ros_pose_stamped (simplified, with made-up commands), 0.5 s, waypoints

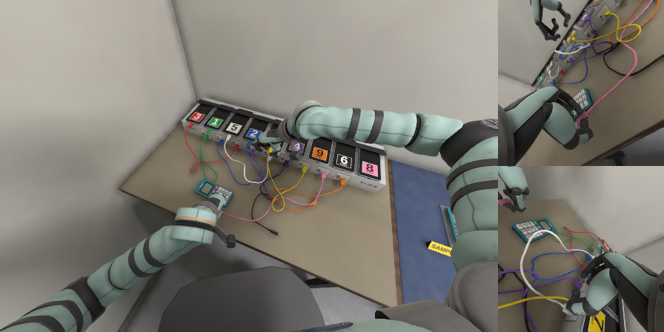R 513 -133 875, 5 -3 -100, 57 82 0, 14, tips 14 21 91, 14 58 91, 6 36 63. L 361 41 803, 4 10 -99, -94 34 0, 3, tips 15 -28 90, 15 -49 91, 5 -37 54. Base. Head -9 46. Camera 151 -12 1331, 57 -10 -82, -15 -99 2
right_pose: {position: {x: 0.5135, y: -0.1331, z: 0.8746}, orientation: {x: 0.296, y: 0.955, z: -0.010, w: 0.027}}
right_gripper: {position: 0.0137}
right_thumb: {thumb_x: 0.0142, thumb_y: 0.0208, thumb_z: 0.0908}
right_index: {index_x: 0.0143, index_y: 0.0577, index_z: 0.0911}
right_middle: {middle_x: 0.0055, middle_y: 0.0364, middle_z: 0.0626}
left_pose: {position: {x: 0.3615, y: 0.0413, z: 0.8028}, orientation: {x: -0.573, y: 0.818, z: 0.029, w: 0.042}}
left_gripper: {position: 0.0027}
left_thumb: {thumb_x: 0.0146, thumb_y: -0.0275, thumb_z: 0.0900}
left_index: {index_x: 0.0153, index_y: -0.0485, index_z: 0.0914}
left_middle: {middle_x: 0.0053, middle_y: -0.0371, middle_z: 0.0542}
base: {forward: 0.0000, left: 0.0000, turn_left: 0.000}
head: {pan: -0.149, tilt: 0.798}

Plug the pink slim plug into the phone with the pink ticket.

right_pose: {position: {x: 0.5135, y: -0.1328, z: 0.8752}, orientation: {x: 0.296, y: 0.955, z: -0.010, w: 0.027}}
right_gripper: {position: 0.0143}
right_thumb: {thumb_x: 0.0143, thumb_y: 0.0207, thumb_z: 0.0908}
right_index: {index_x: 0.0143, index_y: 0.0576, index_z: 0.0911}
right_middle: {middle_x: 0.0056, middle_y: 0.0365, middle_z: 0.0623}
left_pose: {position: {x: 0.3411, y: 0.0068, z: 0.8316}, orientation: {x: -0.576, y: 0.816, z: 0.033, w: 0.045}}
left_gripper: {position: 0.0004}
left_thumb: {thumb_x: 0.0156, thumb_y: -0.0316, thumb_z: 0.0890}
left_index: {index_x: 0.0153, index_y: -0.0457, index_z: 0.0901}
left_middle: {middle_x: 0.0053, middle_y: -0.0376, middle_z: 0.0540}
base: {forward: 0.0001, left: 0.0005, turn_left: 0.001}
